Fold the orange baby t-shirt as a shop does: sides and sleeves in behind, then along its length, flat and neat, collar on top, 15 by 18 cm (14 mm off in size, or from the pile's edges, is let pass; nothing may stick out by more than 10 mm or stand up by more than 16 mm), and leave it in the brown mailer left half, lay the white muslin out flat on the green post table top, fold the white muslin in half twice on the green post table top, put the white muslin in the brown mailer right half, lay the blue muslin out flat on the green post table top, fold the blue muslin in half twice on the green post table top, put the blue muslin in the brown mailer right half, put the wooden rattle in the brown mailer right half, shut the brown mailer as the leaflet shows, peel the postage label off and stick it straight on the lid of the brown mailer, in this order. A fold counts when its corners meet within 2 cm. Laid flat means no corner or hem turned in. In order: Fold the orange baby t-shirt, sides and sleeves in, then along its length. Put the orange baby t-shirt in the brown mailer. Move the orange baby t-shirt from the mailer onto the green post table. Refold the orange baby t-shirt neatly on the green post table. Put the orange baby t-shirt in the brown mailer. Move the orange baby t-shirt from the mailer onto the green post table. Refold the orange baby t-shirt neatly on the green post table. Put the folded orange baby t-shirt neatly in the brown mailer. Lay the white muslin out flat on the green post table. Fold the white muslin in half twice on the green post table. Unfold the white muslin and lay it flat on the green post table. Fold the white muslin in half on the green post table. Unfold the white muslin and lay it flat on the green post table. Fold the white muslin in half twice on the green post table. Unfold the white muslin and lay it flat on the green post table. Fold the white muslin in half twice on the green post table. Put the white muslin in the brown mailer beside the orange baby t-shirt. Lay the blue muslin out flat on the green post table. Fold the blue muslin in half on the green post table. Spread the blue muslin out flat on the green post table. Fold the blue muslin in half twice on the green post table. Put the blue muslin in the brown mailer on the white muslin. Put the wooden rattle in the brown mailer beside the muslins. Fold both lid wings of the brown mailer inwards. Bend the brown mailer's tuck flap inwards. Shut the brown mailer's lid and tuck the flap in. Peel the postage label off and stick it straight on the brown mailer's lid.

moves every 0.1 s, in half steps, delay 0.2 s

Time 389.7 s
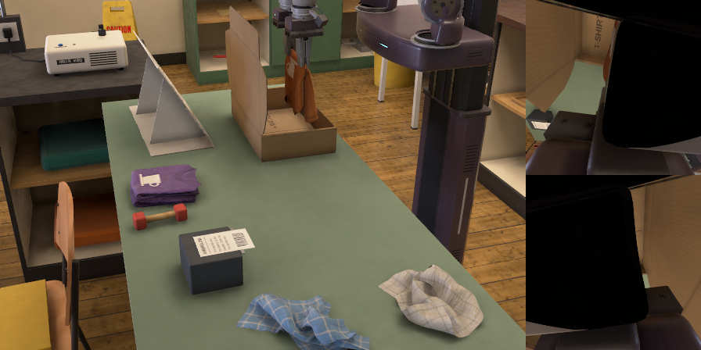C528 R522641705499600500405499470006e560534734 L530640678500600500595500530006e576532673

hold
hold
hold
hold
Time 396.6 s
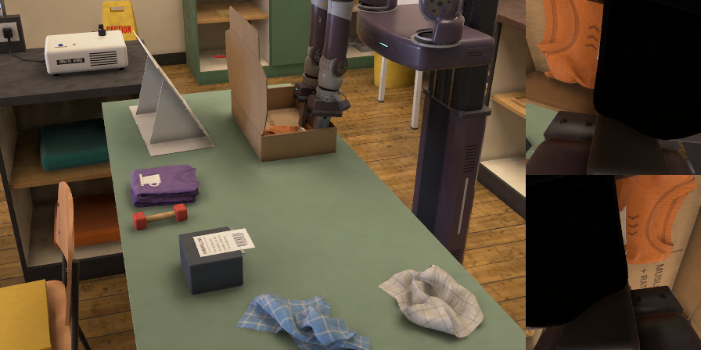C528 R533701709484599496406483470006e552577720 L541701681485599495594516530005e563576681

hold
hold
R500502502 L500500498
hold
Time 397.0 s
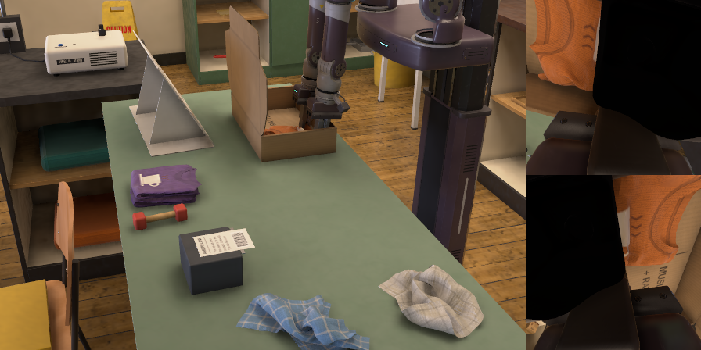C528 R533702709485599496406484470006e551577720 L541701681486599496594515530005e563577681

R502500502502500498500 L502498500500500498500
R504498501501500496500 L502496500499500496500
R507496503503500493500 L504494499501500496500
R507494503502500491500 L504492501503500493500
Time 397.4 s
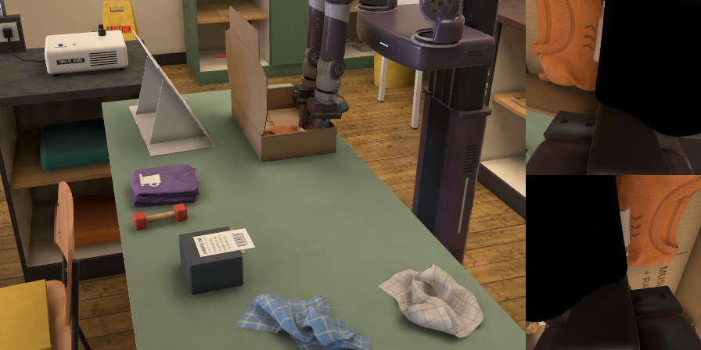C528 R533702709486599496406485470006e551577720 L541701681487599496594514530005e562576681

R509494504504500491500 L509494502502500489500
R511496506504500489500 L511496502502500489500
R513498506504500489500 L513498504502500489500
R513500506502500491500 L513498504502500491500
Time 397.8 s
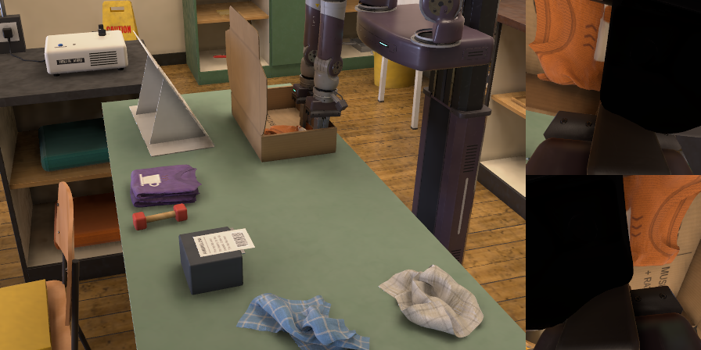C528 R535701709492600498405492470006e547575718 L542700682493600498595508530005e557574681

R513502504503500493500 L513500502503500493500
R509502502501500496500 L511502502501500496500
R507502503 L506502501
R505500503500500498500
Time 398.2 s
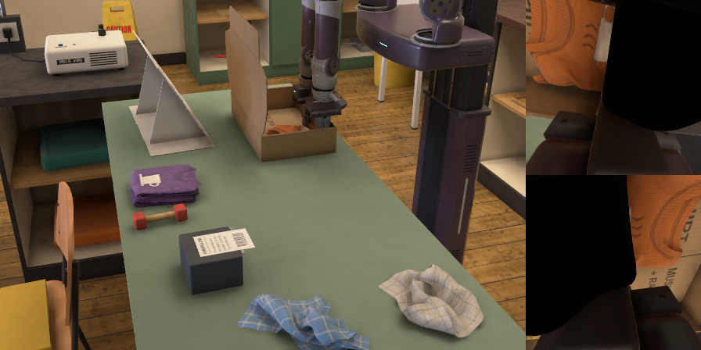C528 R537701710498600500405498470006e545575716 L544700682499600500595501530005e555574681

hold
hold
R500500500 L502500498500498498500
R496500499502498500500 L498500498
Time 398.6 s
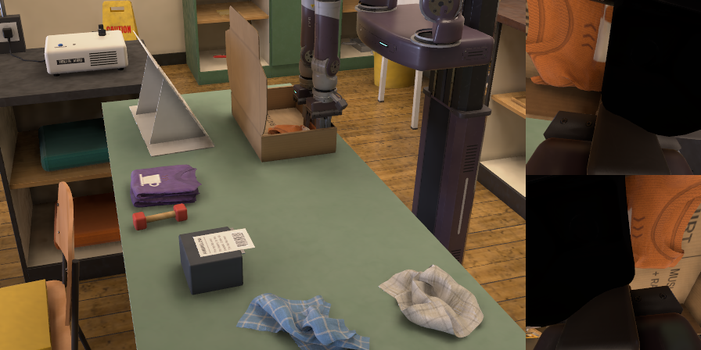C528 R537701710499600500405499470006e545575716 L545700682499600500595501530005e555574681

R492500500 L493500497500498500500
R489502498500498500500 L493502497
R489502496500498500500 L491500498500498500500
R487500496500498500500 L491500496498496500500
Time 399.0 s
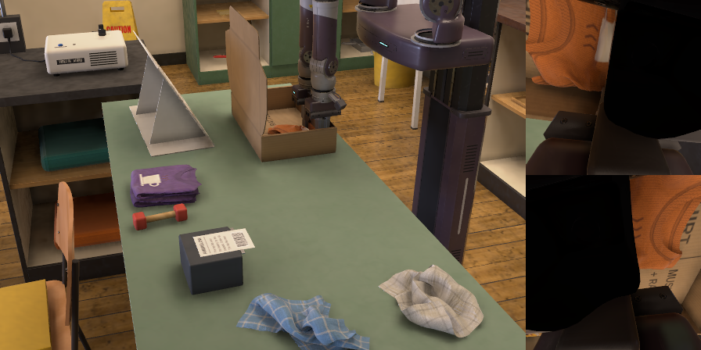C528 R536701709499600500405499469006e543575715 L543700682500600500595500531005e552575681

R485500497498496502500 L489502496498496502500
R483502495499496504500 L487502496499498504500
R483500495499498504500 L487500494499498506500
R483500497499498506500 L487500494497498507500
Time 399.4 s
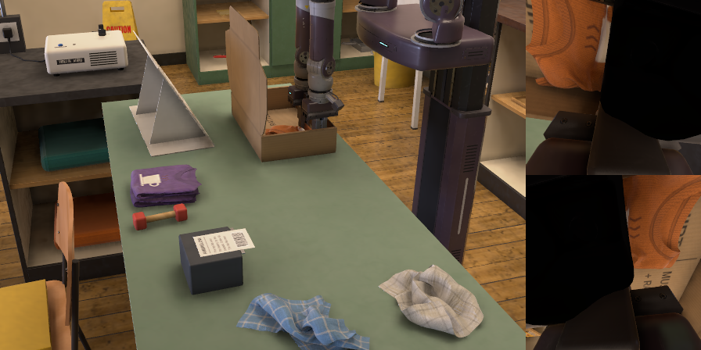C528 R532701708498600499406498466006e541575715 L541701681499600499594501534005e551575680

R485500497498498509500 L487500496497498507500
R487502496498498509500 L489502498498498509500
R489500498498498509500 L493502497496496509500
R492500500498498509500 L495500497496496509500
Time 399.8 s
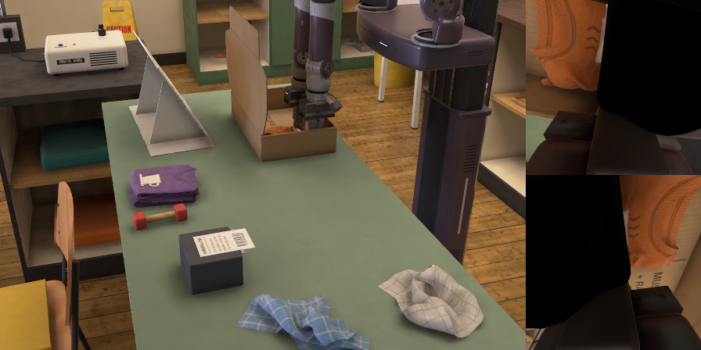C528 R528702707493600498407493465006e541576716 L538701680494600498593506535005e553576680

R494500499498498509500 L495500497496498509500
R496500499498498509500 L497500496497500507500
L500500498499500504500
hold
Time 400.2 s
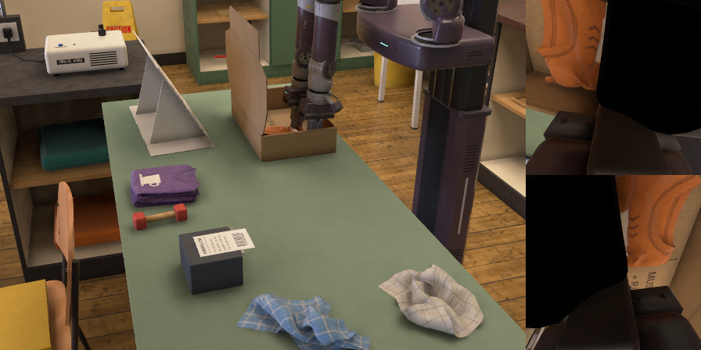C528 R527702707487599496408487464006e545577719 L536701680488599495592513536005e557576680

hold
hold
R502494502499500504500 L502496502498500502500e501496504
R505488503497500507500 L504488501497500507500e509492506
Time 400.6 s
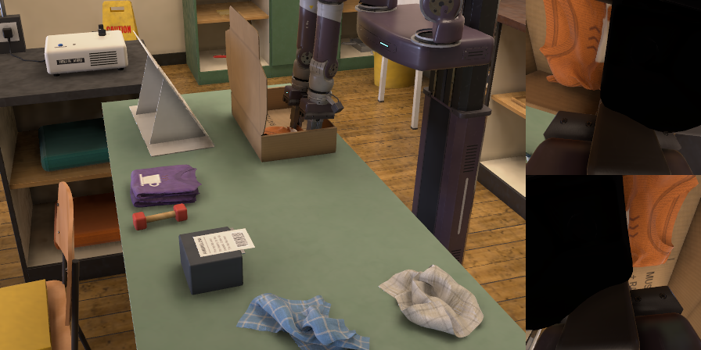C528 R526702707486599495408485464006e545577719 L536701680486599495592514536005e558576680

R507482503496502509500 L507482503496502511500
R507476505496502513500 L507478503496502513500
R507474505495502517500 L507474503495502517500
R507476503492500520500 L504474501494502520500
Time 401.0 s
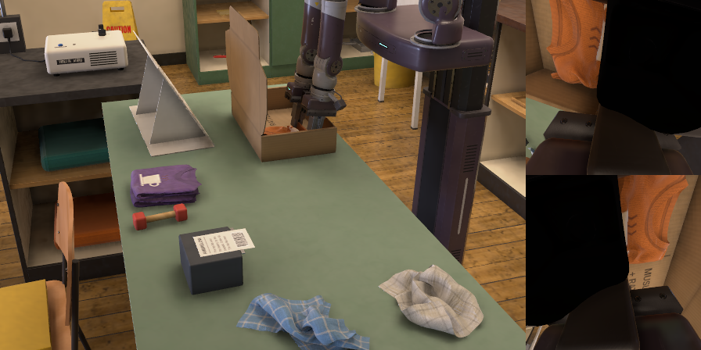C528 R527698707479597493409478465006e552574722 L536697680479598493591522535005e563574681

R504476501490500522500e538492517 L504478499492500522500
R502478502490500524500e525490503 L504478499492500524500
R500478500490500524500 L500478498493500526500
R500478500490500524500 L500478498493500526500
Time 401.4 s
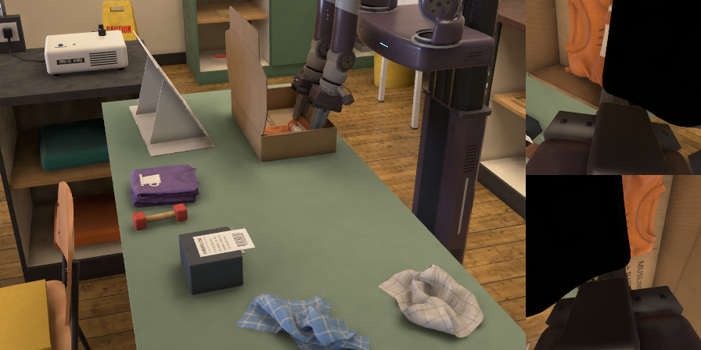C528 R528693707463592486414461468006e560572726 L537692681463592489586539533005e572572683

R498476500492500524500 L498476498492500524500
R494474499492500524500 L495474497492500524500
R492476500492500522500e511502504 L493476497492500524500e488500525
R491478498492500520500 L491478498494500522500e479500526
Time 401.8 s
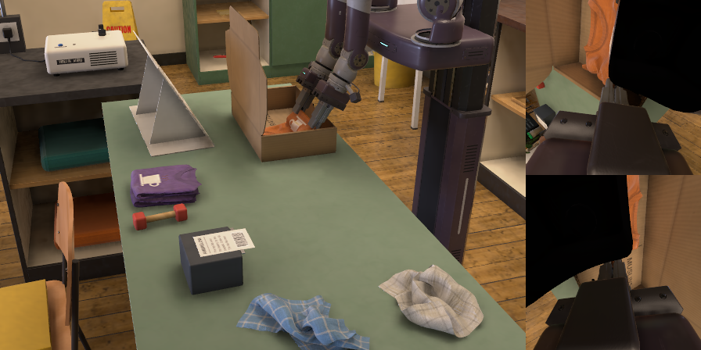C528 R527688707448583480423444471006e565572727 L536687680446583484577556531005e578571685

R494482499493500516500 L493484497495500515500e489504516
R496486499494500513500 L495488497496500511500e496504511
R500492500 L500492498497500507495
hold
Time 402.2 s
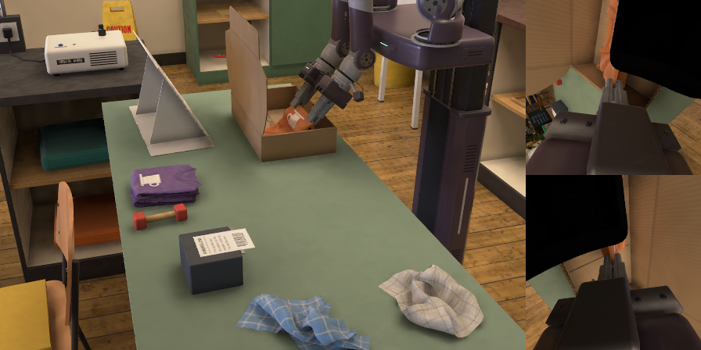C528 R525684707438575476430433474006e566572726 L535683680436575482570566528005e575571689

hold
hold
hold
hold
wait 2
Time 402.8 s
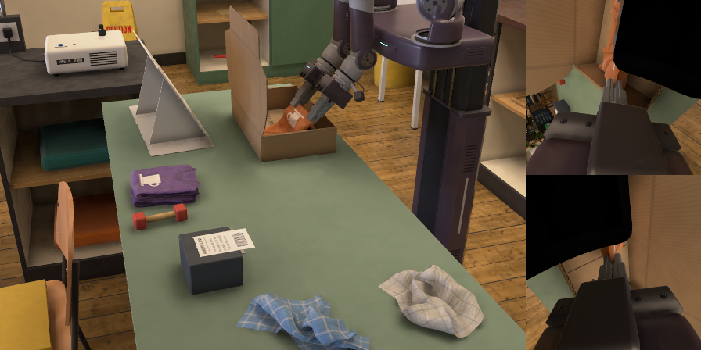C528 R525683706437574476431433474006e566572726 L535683680436574481569567528003e575571690

hold
hold
hold
R500498500
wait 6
R505502503502500498500e497500493 L504502501500500498500
R509508504503500495500e494502489 L508508500501500496500
R513512504503500493500e493502487 L513512502502500491500
R515514503504500491500e491502485 L517516503502500489500
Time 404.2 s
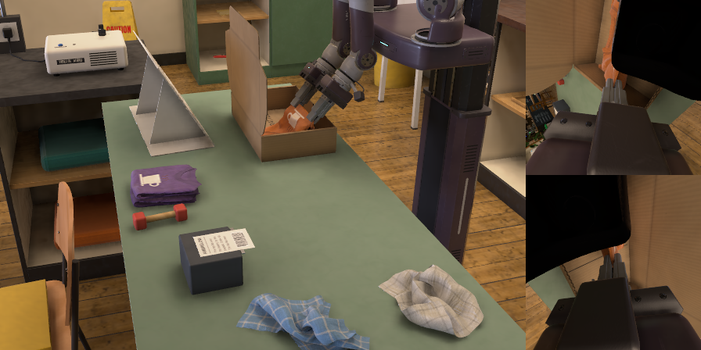C528 R526684707439576476429434474006e565572725 L535684680437575482570566528003e575572690

R515516505504500489500 L519516503504500487500
R515518505506500487500e488502490 L517518503503500485500e499498494
R515518505507500482500 L515518503505500483500
R515518505508500480500 L515518503506500478500
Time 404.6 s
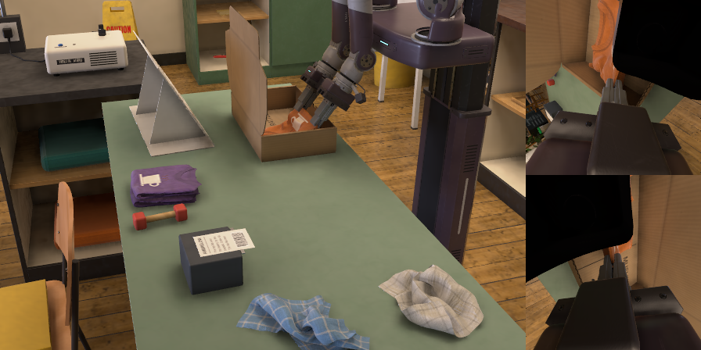C528 R529688708445581479424441471006e563573722 L538688681444581484576558530003e574572689

R513516504508500478500 L515516503506498477500
R511516504510500478500 L513516504506498477500
R509514504510500478500 L511516502506500477500
R509514502508502478500 L509514502506500477500
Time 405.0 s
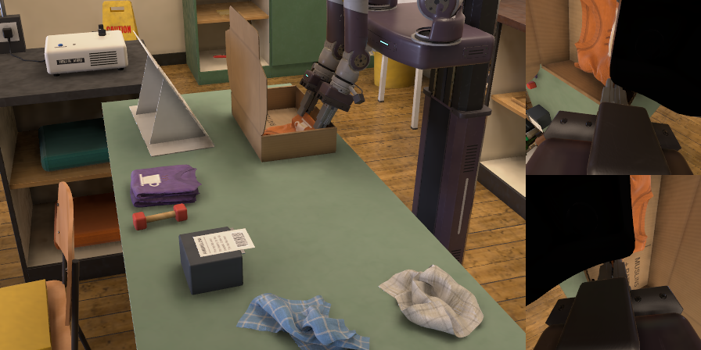C528 R532693708459590485416456468006e560572722 L541692681458590487584543533003e571571687

R509514502508500478500 L511514502506500477500
R509514502510500478500 L509512502508500478500
R509512504510500478500e482504499 L509512502508500478500
R509512502508500478500 L509514502506500478500
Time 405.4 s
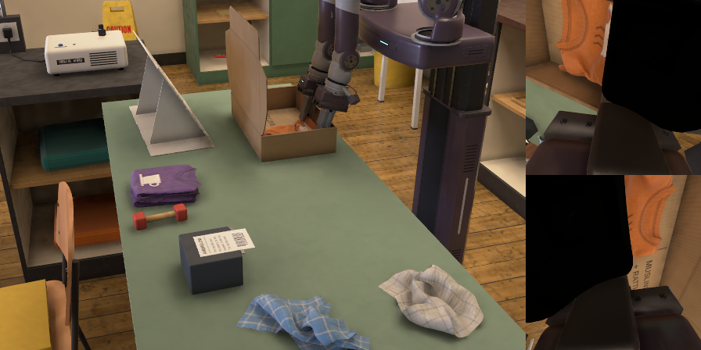C528 R533696709474596491410473466006e555572721 L543695682474596492590527534003e567572684

R507512503506500480500 L509514502506500478500
R505512503507500482500 L507512503506500480500
R504510501506500487500 L506510501505500485500
R507508503504500489500 L506506499504500491500
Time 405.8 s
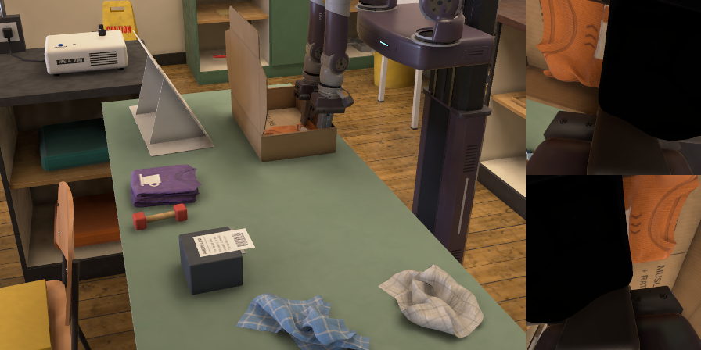C528 R535699709489599496407489465006e549574719 L544699682490599496593511535003e560573682

L506502501501500496500
L504500501500500498500
hold
hold
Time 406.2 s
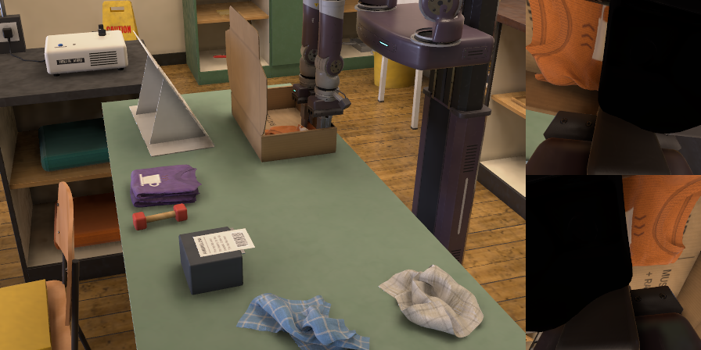C528 R535700709494600498407494465006e547574718 L544700683494600498594506535003e558574682

R496500499500500502500 L497500496498500502500
R491498498499500504500 L493498495499500504500
R489498498497500507500 L489498496497500507500
R487496496496500511500 L489498496496500509500
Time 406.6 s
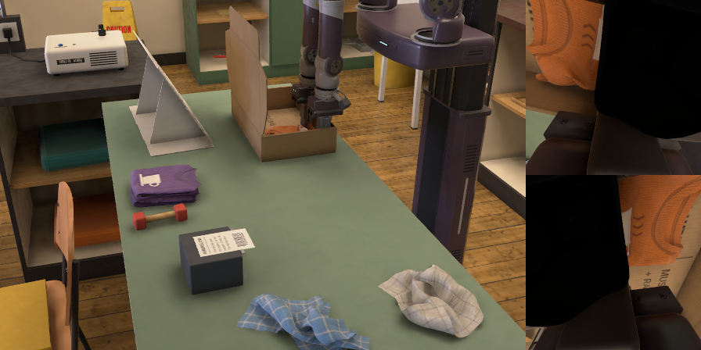C528 R534700709493600498407492465006e547574718 L543700682493600498593508535003e558574682

R485496497496500513500 L487498494496500511500
R485498497496500513500 L485498495496500513500
R485498497496500513500 L485498495495500515500
R485498497495500515500e523508516 L487498494495500515500e507504505
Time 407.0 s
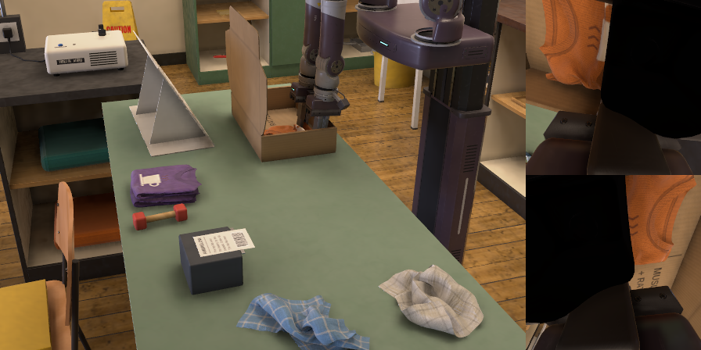C528 R531700708484599495408483465006e550575720 L540699681485599495592516535003e560574682

R487498496495500515500e516506511 L487498496495500515500e503506507
R489498498495500515500e504502497 L489500496492500514500e508508509
R489500498495502515500 L489500496492500514500
R491502498495502515500 L491500496495500515500
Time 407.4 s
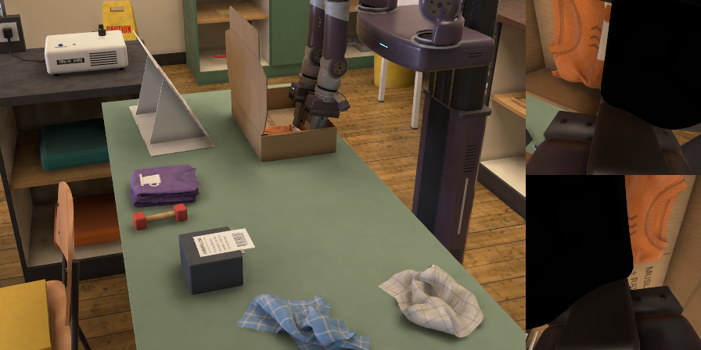C528 R528700707474596491410472466006e552576721 L537699680474596491590527534003e562576683

R494500499497500515500 L497500496495500515500
R500502500496500513500 L502502500496500513500
R507504503498500509500 L508506500498500509500
R511506504 L513508502
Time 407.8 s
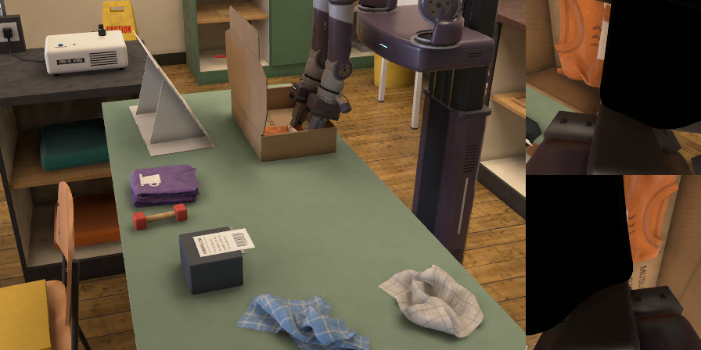C528 R526701707464592488413462468006e554579721 L535700680464593488587538533003e565578685

R513508504502500498500 L513506502499500496500
R513506504502500491500 L513506502502500491500
R509504504502500491500 L511506502502500491500
R507502505503500493500 L509504502502500491500
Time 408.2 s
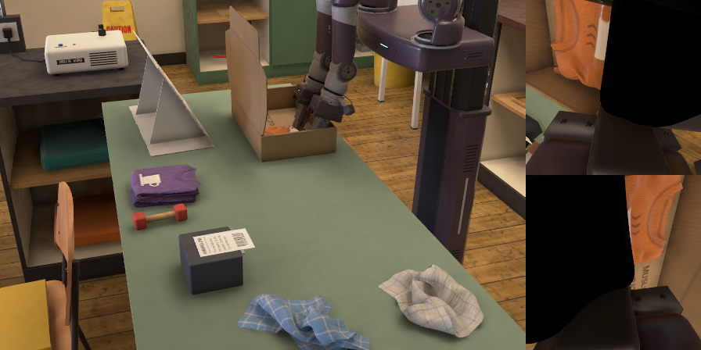C528 R528702707465593488413463467006e555580721 L537701680465593488587537533003e565579685

hold
R504500501502500498500
hold
hold
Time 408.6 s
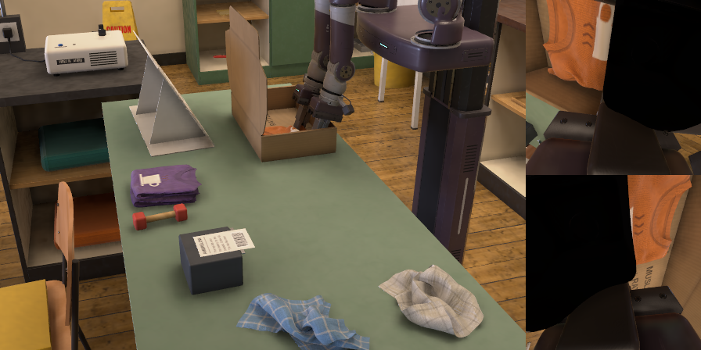C528 R529702707468594489412466467006e554579721 L538701681468594489588533533003e565579685

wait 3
L506500499501500494510
L508498500504502487500
L506496501505504485500
L504496501503504485500
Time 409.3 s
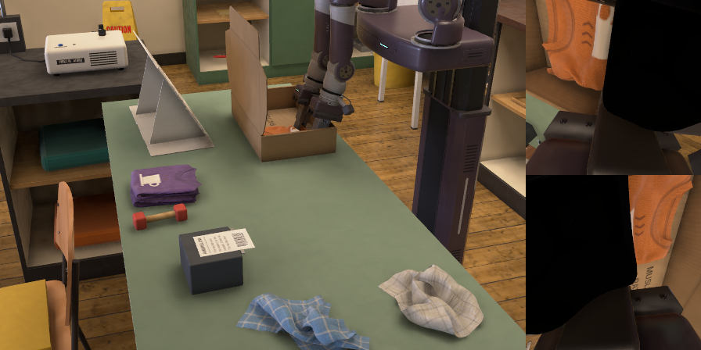C528 R529702708468594490412467467006e554579721 L539702681471595490589530533013e564578684

L507498503503502485500
L509500502505500485500
L509500502506500487500
L511498504506500487500
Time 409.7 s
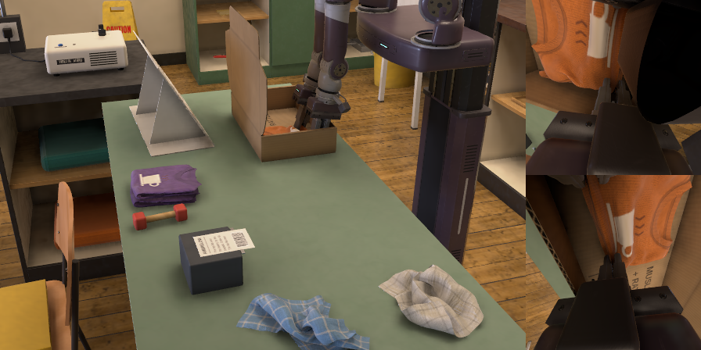C528 R529702708468594490412467467006e554579721 L540701681482598494593519532013e560576682

L511500504505500485500
L513502504505500485500
L511504504504500487500
L511506502502500489500
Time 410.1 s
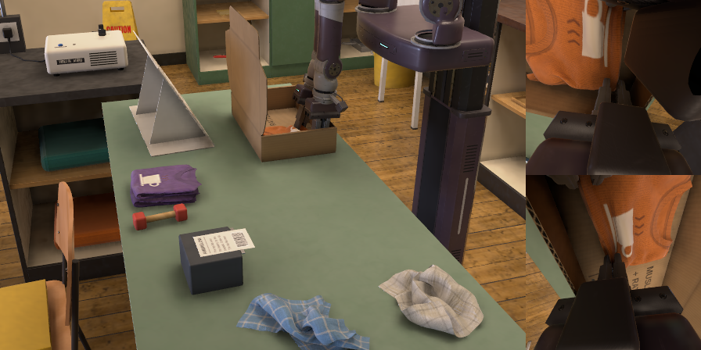C528 R529702708468594490412467467006e554579721 L542702681494600498594507532013e555576681

L508510500
L504510501
hold
hold
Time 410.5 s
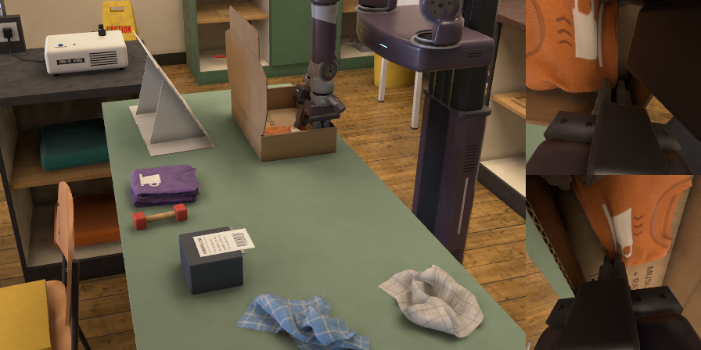C528 R529702708468594490412467467006e555579721 L543703682499600499595501532014e552577681

hold
R502500502501502494504
R505498503504504487510
R507496505503504485500
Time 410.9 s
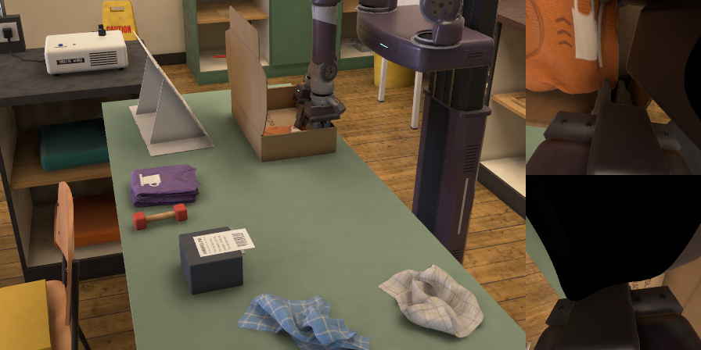C528 R529702708469594490412467467006e554579721 L543703682499600499595501532013e552577681

R507496503503502485500
R509498502505500485500
R511498504506500487500
R513498504506500487500
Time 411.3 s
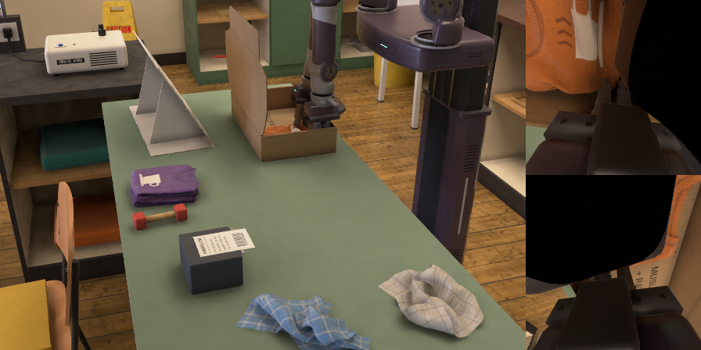C528 R530702708480598493408478468016e551577720 L543703682499600499595501532013e552577681

R513500504505500485500
R513502504505500485500
R513504504506500487500
R511506504504500489500
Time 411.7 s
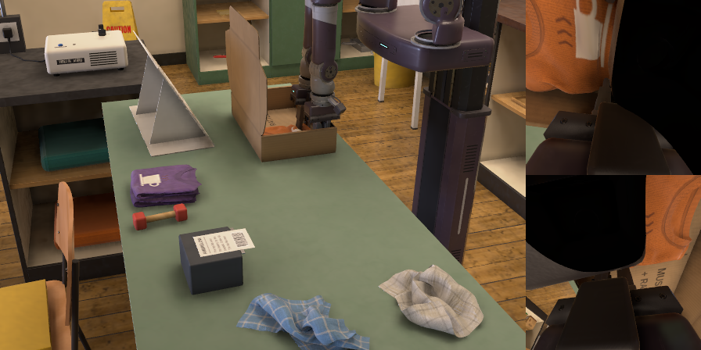C528 R533702709490600497406490467016e546576718 L543703682499600499595501532013e552577681

R507506503502502491500
R507508503
R504510501500500498500
hold
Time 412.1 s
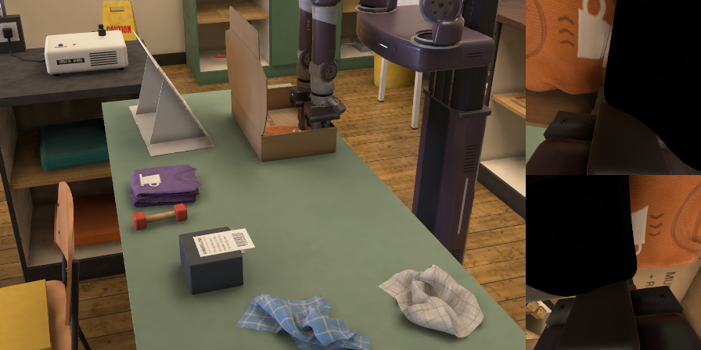C528 R534703709498600500405498468016e543577715 L543703682499600499595501532013e552577681

hold
R504504501502500498500
hold
hold
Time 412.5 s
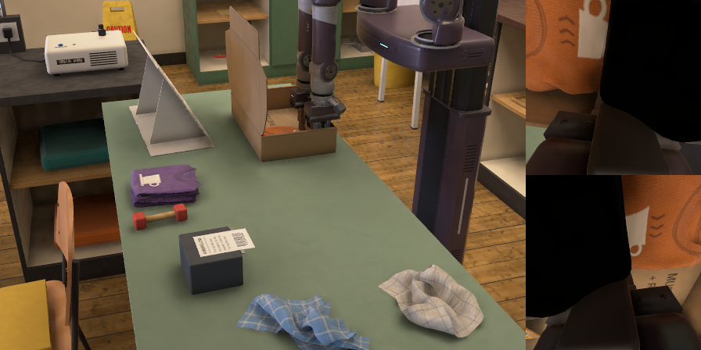C528 R535704709498600500405498468016e542578715 L543703682499600499595501532013e552577681

R503494504 L502492502502502498503
R503482506500502500500 L502482502
R501470506500506500500 L498470500500504500500
R499458504500506500504 L498460500498506500504
